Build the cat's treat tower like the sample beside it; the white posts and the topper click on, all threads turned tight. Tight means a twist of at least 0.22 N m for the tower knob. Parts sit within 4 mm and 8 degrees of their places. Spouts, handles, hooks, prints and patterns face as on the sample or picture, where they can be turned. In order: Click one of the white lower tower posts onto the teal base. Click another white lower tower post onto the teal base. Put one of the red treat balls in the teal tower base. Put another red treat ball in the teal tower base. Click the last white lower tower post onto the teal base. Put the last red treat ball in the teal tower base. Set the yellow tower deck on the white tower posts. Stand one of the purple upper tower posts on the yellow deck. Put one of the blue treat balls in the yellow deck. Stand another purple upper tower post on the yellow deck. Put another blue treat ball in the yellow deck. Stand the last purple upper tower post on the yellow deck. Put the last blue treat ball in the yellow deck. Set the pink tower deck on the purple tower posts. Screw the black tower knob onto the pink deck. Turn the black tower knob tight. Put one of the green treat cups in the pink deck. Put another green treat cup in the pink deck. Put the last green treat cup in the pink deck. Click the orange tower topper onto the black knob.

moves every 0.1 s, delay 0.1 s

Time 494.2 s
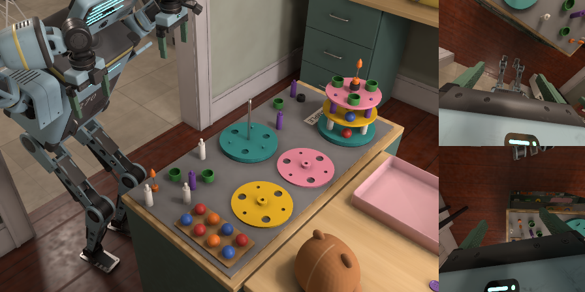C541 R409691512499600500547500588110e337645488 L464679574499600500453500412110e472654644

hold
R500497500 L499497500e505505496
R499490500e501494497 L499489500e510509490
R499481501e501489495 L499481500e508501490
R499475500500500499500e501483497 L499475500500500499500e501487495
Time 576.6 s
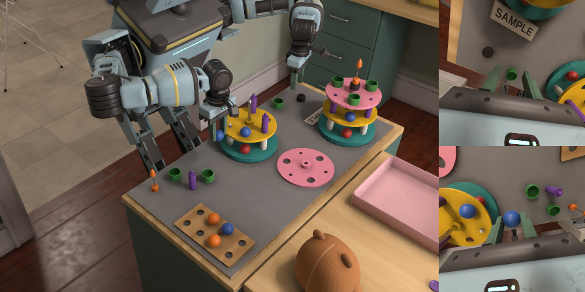C541 R499725523499600500432499427035e427670495 L570731600500600500453500412046e583679675

R518498548e537491513 L518531533500485500500e494512534
R518500549e537492515 L512529522500488500500
R517503548e537494517 L506525512500492500500
R516507544e536497518 L503514505500496500500
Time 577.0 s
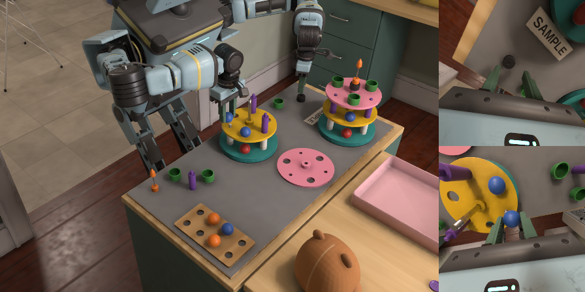C541 R506725544499600500432499427035e443666501 L578744613499600500473500404046e580685690

R514513538
R508519523
R503521508
R500514501
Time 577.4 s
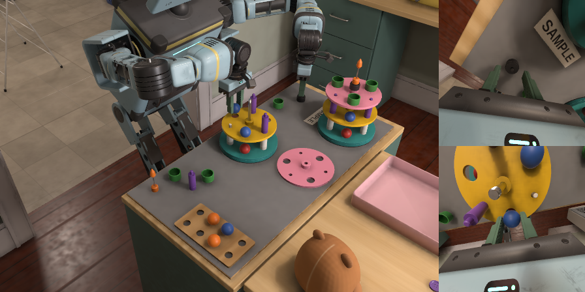C541 R512730559499600499432499427035e456666507 L579747615499600500477500403046e580686691

hold
L500500500
hold
R500500500500500500510
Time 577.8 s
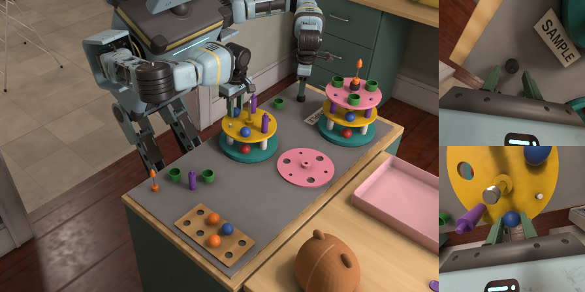C541 R512733560499600500431499427035e456668507 L578747614499600500477500403046e580686691

hold
hold
hold
R500498499
R500487499
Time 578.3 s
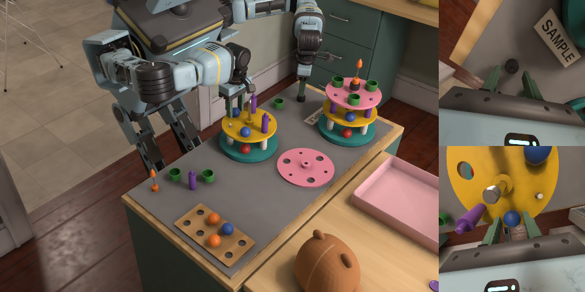C541 R512733560499600500431499427045e456668507 L578747614499600500477500403046e580686691

R498475497500499500487
R492470486500498500500
R486473474500496500500
R481481463500495500500
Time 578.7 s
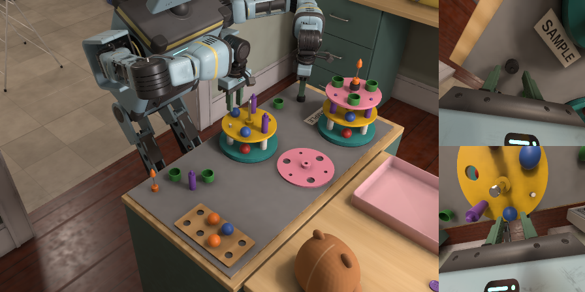C541 R510724557499600500433499426032e453664506 L579747615499600500477500403046e580686691

R478490458500496500500e460502482
R477497456500496500500e458505483
R477501456500495500500e459509485
R477504456500495500500e459511487
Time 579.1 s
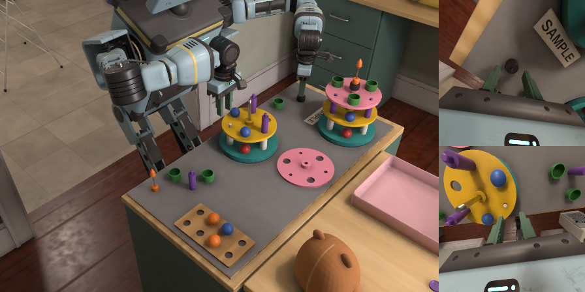C541 R502719540500600500438500422032e436665499 L578747614499600500477500403046e580686691

R476506456500496501500e463513490
R477509456500496501500e464513492
R477512457500496500500e464514494
R477513457499495500500e466514496
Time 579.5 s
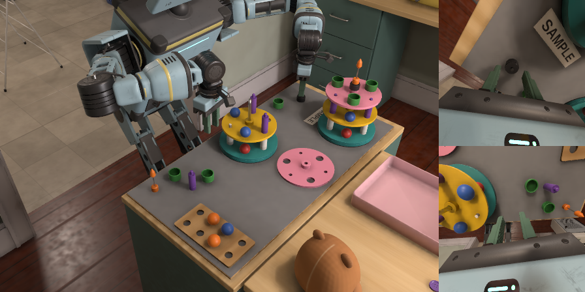C541 R492721521499600501443500418032e419670494 L578747614499600500477500403046e580686691

R477516458499495500500e470514498
R480518460500496500500e474514499
R481522465500496500500e477513500
R486522474
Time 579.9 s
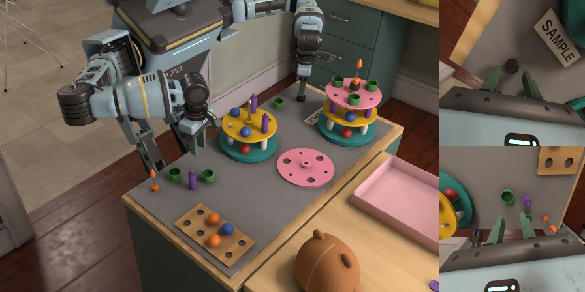C541 R482728503500600501449500414032e406676493 L578747614499600500477500403046e580686691

R492519484499498500500
R497512493
R499504499
hold
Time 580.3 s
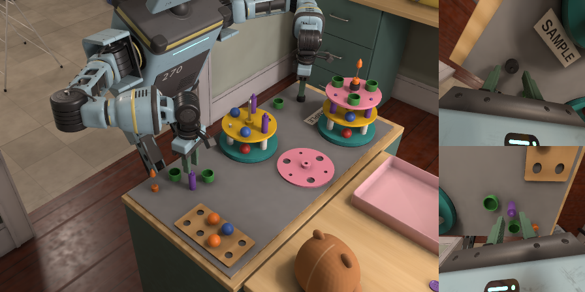C541 R478736495499600500452500412032e401680493 L578747614499600500477500403046e580686691

hold
R501504500
R501508500
R501511500
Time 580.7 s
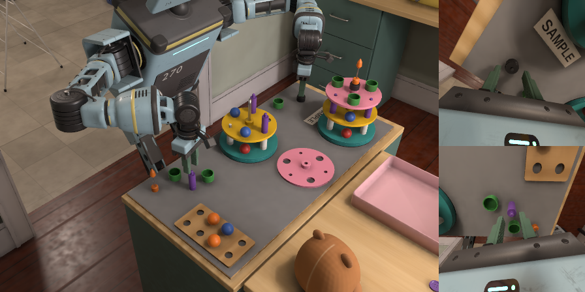C541 R478737495500600500452500412032e401681493 L578747614499600500477500403046e580686691

R500510500
R500508500
R500505500
hold
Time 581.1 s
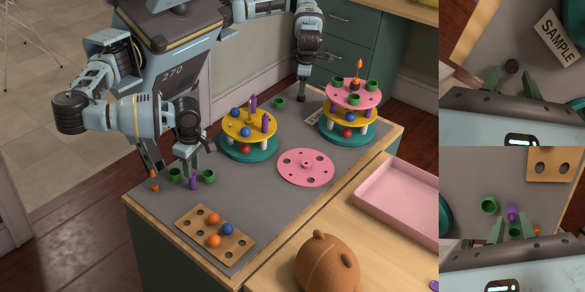C541 R478741495500600500452500412032e401682493 L578747614499600500477500403046e580686691

R500501500
R500500500500499500468
hold
R500500500
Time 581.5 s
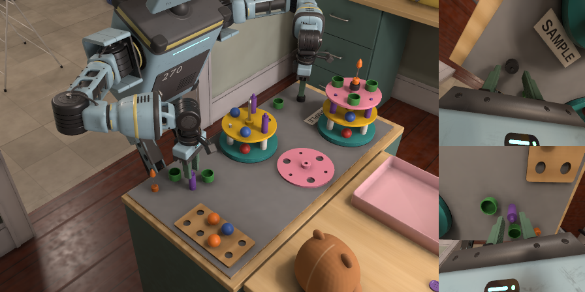C541 R478741495500600500452500412028e401682493 L578747614499600500477500403046e580686691

hold
hold
hold
R500498501
R502487504500498500500
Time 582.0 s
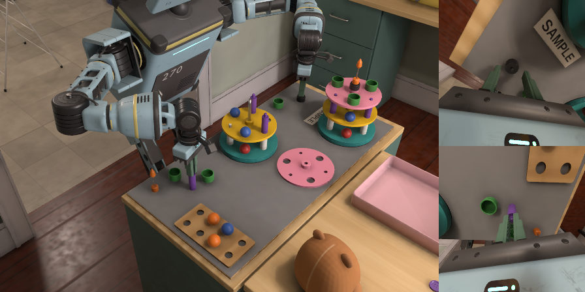C541 R478741495500600500453500412008e401682493 L578747614499600500477500403046e580686691

R506474510500495500500
R513467520500492500500
R519466530500489500500e523481501
R523468536500488500500e528481501
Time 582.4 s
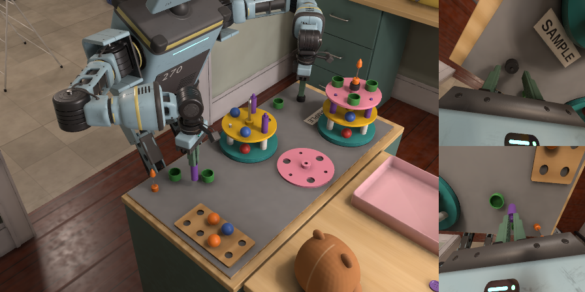C541 R481732500500600500459500409008e404679493 L578747614500600500477500403046e580686691

R523471538500488500500e531481503
R524475539501489500500
R524478541501489501500
R526478541500488500500
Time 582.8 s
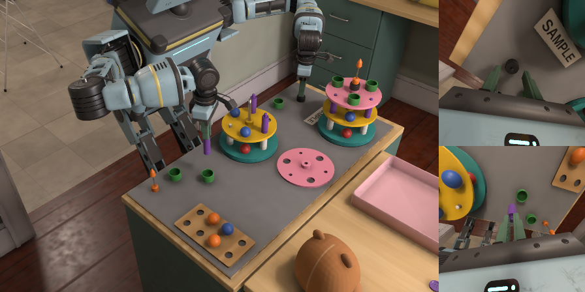C541 R491720516499600500475500403008e417671494 L578748615499600500477500403046e580687691

R526482542500488500500
R526486543500489500500e538484513
R525492541500489499500
R519502531500491499500
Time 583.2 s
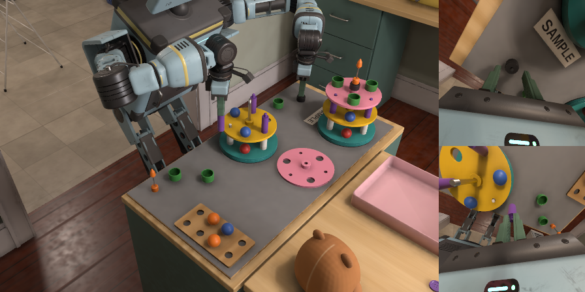C541 R502712534499600500493500400008e434664499 L578747614499600500477500403046e580686691

R512511520501494500500
R505509509501497500500
hold
R500500500
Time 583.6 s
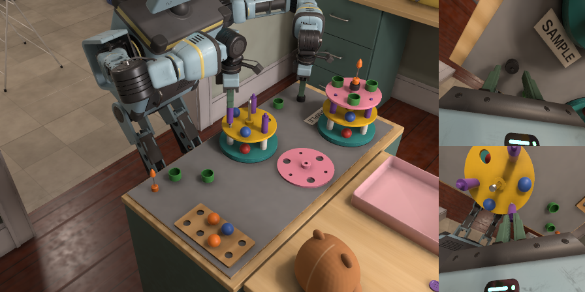C541 R507714544499600500503500400008e443664502 L579747614499600500477500403046e580686691

hold
hold
R500503499
R500506499
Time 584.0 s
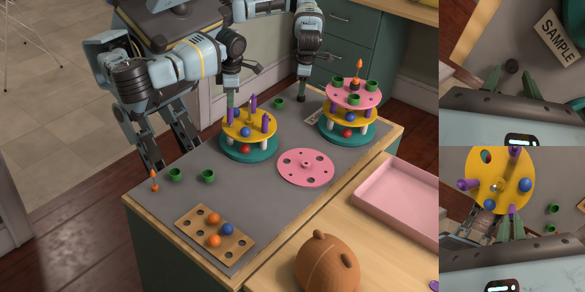C541 R508714544499600500503500400008e443664502 L578747614499600500477500403046e580686691

R500508500501500501500
R500509500
R501510500
R500511500
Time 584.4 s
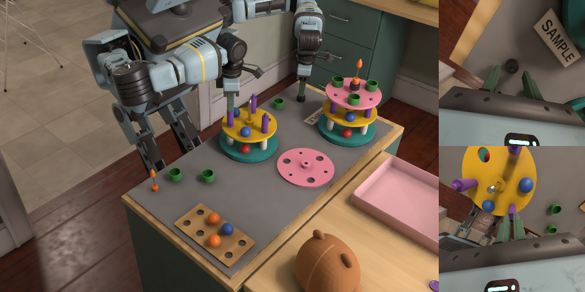C541 R508717544499600501503501400008e444666501 L578747614499600500477500403046e580686691

R500512500
R500512500
R500511500
hold
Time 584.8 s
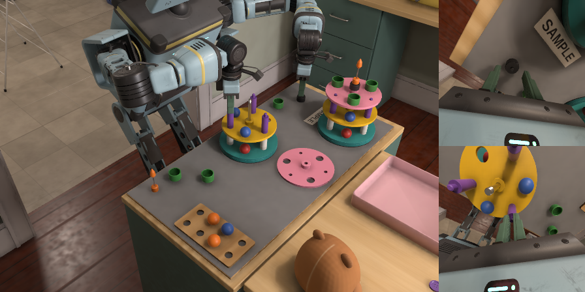C541 R508719544499600501503501400008e444667501 L578747615500600500477500403046e580686691

hold
R500505500
R500501500500500500524
R500500500
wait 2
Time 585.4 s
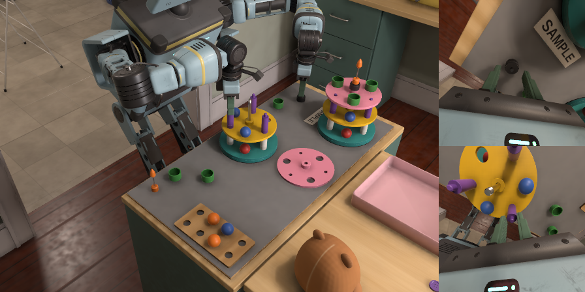C541 R508719544499600501503501400032e444667501 L579747614499600500477500403046e580686691

R500497500
R500488497
R500479490500500500513
R499479475
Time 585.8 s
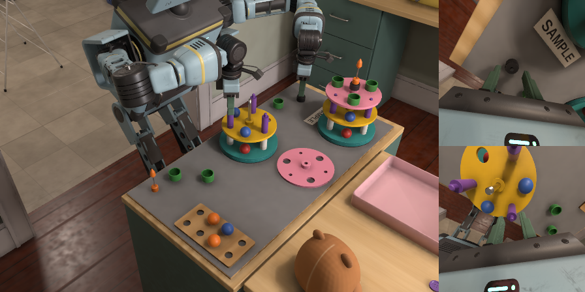C541 R508717543499600501502501400032e443666501 L578747614499600500477500403046e580686691

R499485460e483497495
R498493452e481502493
R498500450e482505493
R498506449
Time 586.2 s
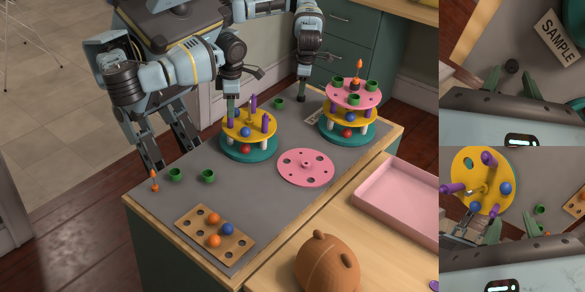C541 R507710528499600501502501400045e437665499 L578747614499600500477500403046e580686691

R498508449
R498510450
R498512451
R498514451
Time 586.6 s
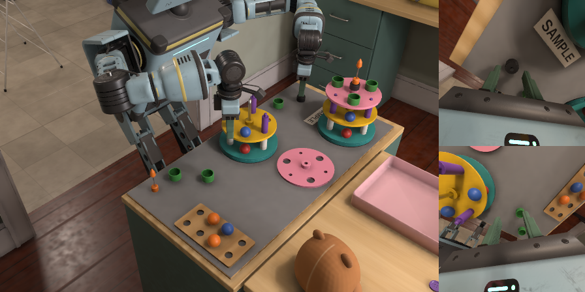C541 R507713506499600501503501400045e431669496 L578747614499600500477500403046e580686691

R499515452
R499517452499500500500
R498518452
R498520454
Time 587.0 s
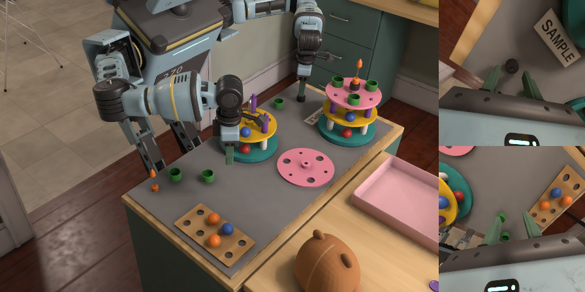C541 R506720485499600501503501400045e431674495 L578747614500600500477500403046e580686691

R499522454
R499524456
R499526457
R499529460
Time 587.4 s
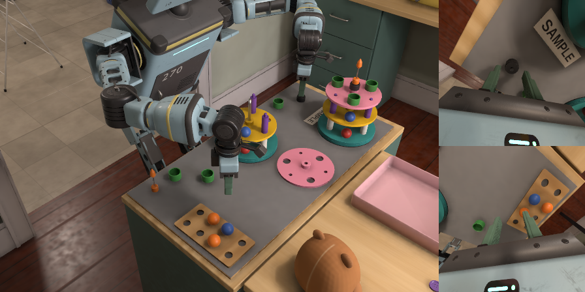C541 R505729466499600501503501400045e435680495 L578747614500600500477500403046e580686691

R499531466
R500529477
R501524487
R501514495
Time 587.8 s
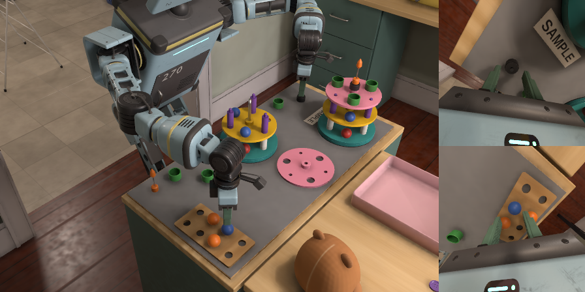C541 R505742451499600501503501400045e443686497 L578747614499600500477500403046e580686691

hold
hold
R501507500
R501513500
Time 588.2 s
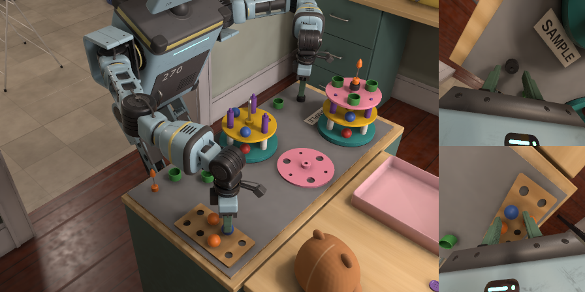C541 R505745450499600501503501400045e445688498 L578747614499600500477500403046e580686691

R500516501
R500515501
R500512500
R500508500
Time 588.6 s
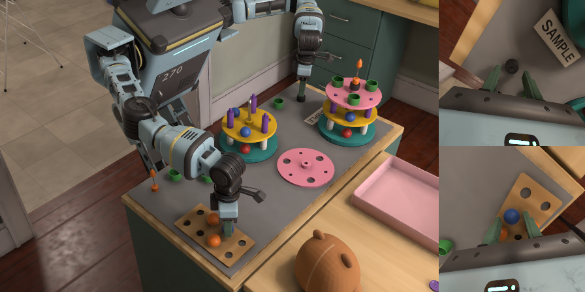C541 R505751450500600500503500400045e445691498 L578747614499600500477500403046e580686691

hold
hold
R500500500500500500487
hold
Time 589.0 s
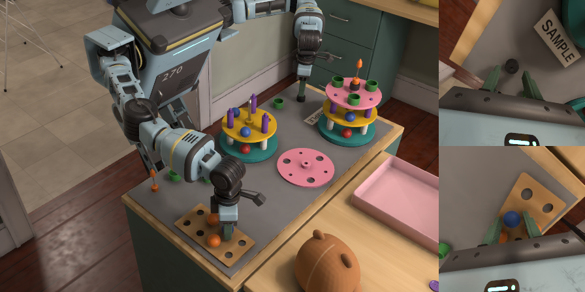C541 R505753450500600500503500400045e445692498 L578747614499600500477500403046e580686691

hold
hold
R500498500
R501486503
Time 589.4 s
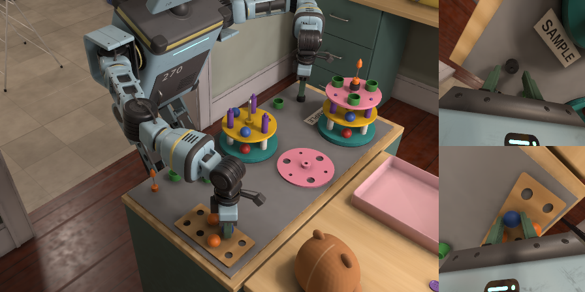C541 R505753450499600501503501400035e445692498 L578747614499600500477500403046e580686691

R503472509
R507463520
R510461530e487476498
R512462536
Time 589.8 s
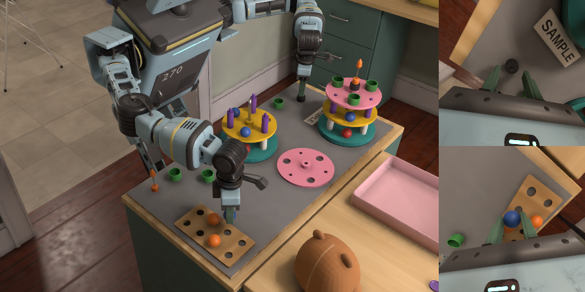C541 R507741456500600500503500400035e442687497 L578747614499600500477500403046e580686691

R513464538500500500500
R514466540
R514467541
R514468542
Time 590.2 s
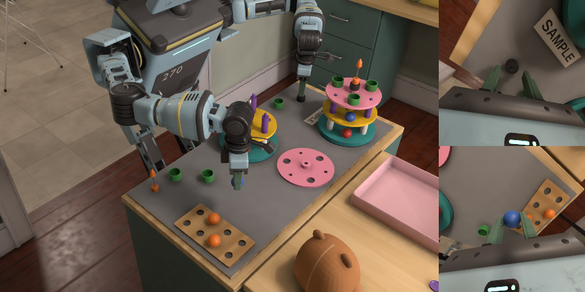C541 R512726473500600500503500400035e439678497 L578747614499600500477500403046e580686691

R515470542
R515471543
R515473544
R515474545
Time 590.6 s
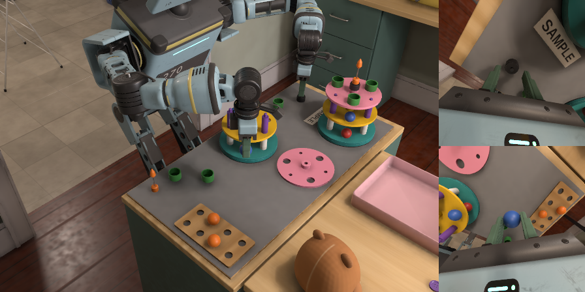C541 R519713491500600499503499400035e442671499 L578747614499600500477500403046e580686691

R515476546e515483512
R516479547e517483514
R516480547
R517484548
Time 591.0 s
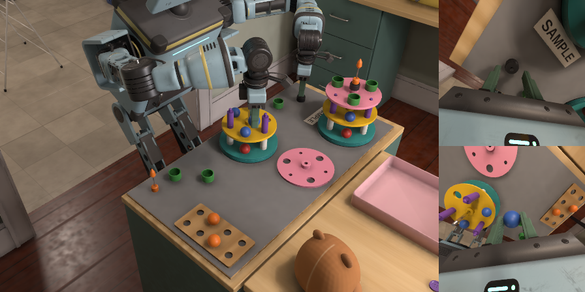C541 R525703511499600499503500400035e449664504 L578747614499600500477500403046e580686691

R517488550
R517495551
R517502550
R516514547
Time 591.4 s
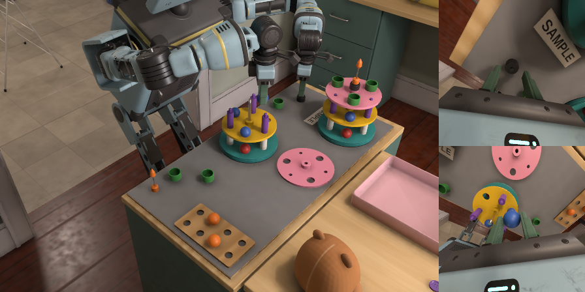C541 R532699533499600499503499400035e459660512 L578747614499600500477500403046e580686691

R514526543
R512537534
R509545525e512517504
R505549515e509520500
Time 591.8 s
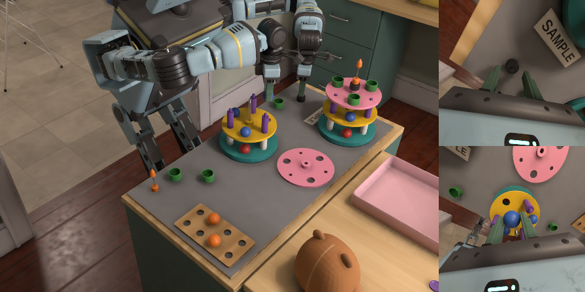C541 R538711550499600499503500400035e468664518 L578747614499600500477500403046e580686691

R503549508e506523497
R501542504e503520496
R500532501
R500516500
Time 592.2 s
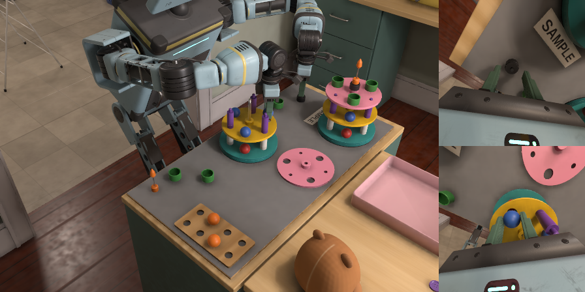C541 R539731553499600500503500400035e471672517 L578747614499600500477500403046e580686691

hold
R500500500
hold
R500500500500500500510
hold
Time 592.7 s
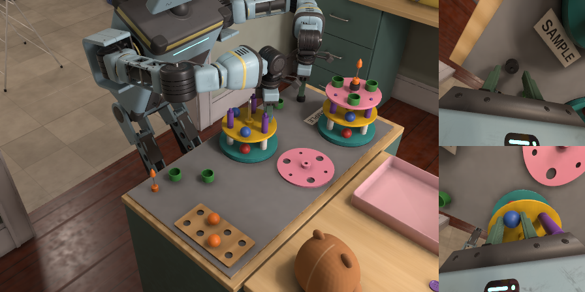C541 R539733553499600500503500400035e471674517 L578747614499600500477500403046e580687691

hold
hold
R500498500
R501488499
R504478499500501499505
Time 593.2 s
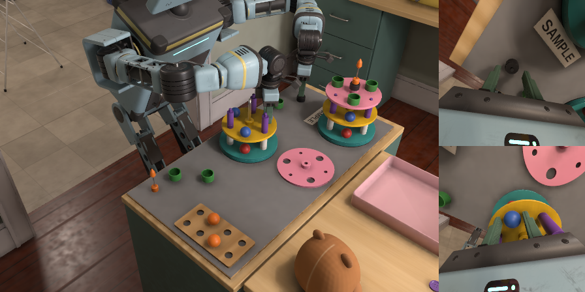C541 R539733553499600500503500400045e471674517 L578747614499600500477500403046e580687691

R517480495500502497500
R531488490500503495500
R539499483500503494500
R541509477500504494500
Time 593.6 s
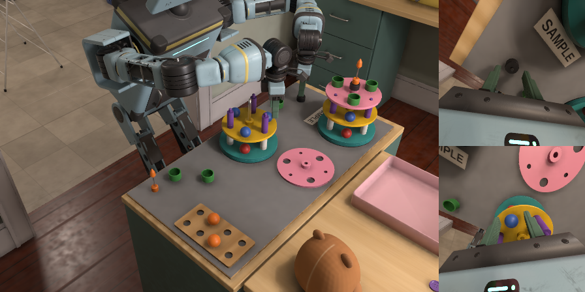C541 R546725551503600500500500400050e473672520 L578747614500600500477500403046e580687691

R536516470500504494500
R529520465500504493500
R521524460499505492500
R514526458499505493500
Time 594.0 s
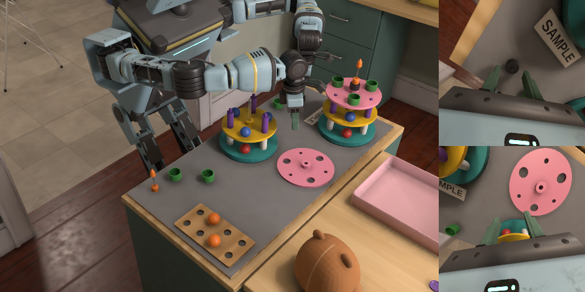C541 R561731539512599500494501400050e479678525 L579747614499600500477500403046e580687691

R509528458499504493500
R507528463499504494500
R505526474499503495500
R504521485499502496500
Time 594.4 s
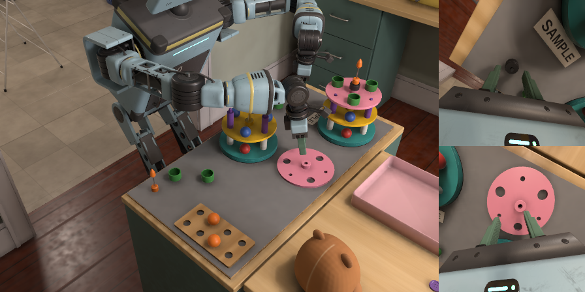C541 R566743522522598498488501401050e477686522 L578747614499600500477500403046e580687691

R503512494
R501504498
hold
hold
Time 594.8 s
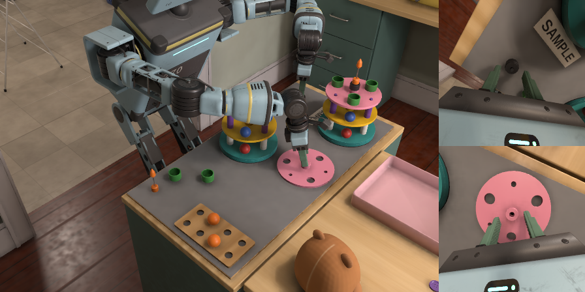C541 R567748518525597497486500401050e477689521 L578747614499600500477500403046e580687691

R501505500
R503510500
R504512500
R503511499
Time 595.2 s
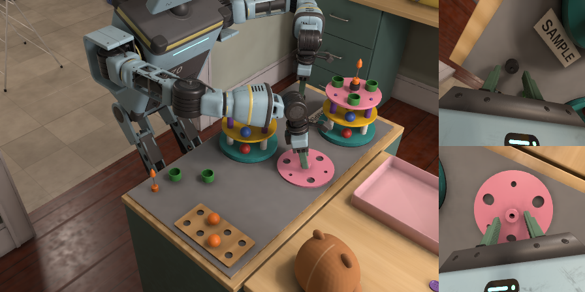C541 R569752518525597497486500401050e478691522 L578747614499600500477500403046e580687691

R502509499
R501506500
R501502500
R501501500
